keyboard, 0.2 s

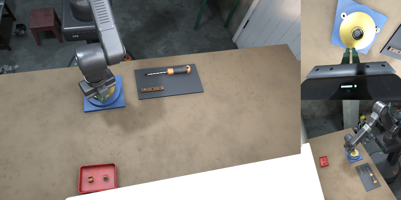R -141 681 370, 0 100 0, 82 0 57, 7. Base. Camera 750, 5 88 47, 100 -6 0

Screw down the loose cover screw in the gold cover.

> z15
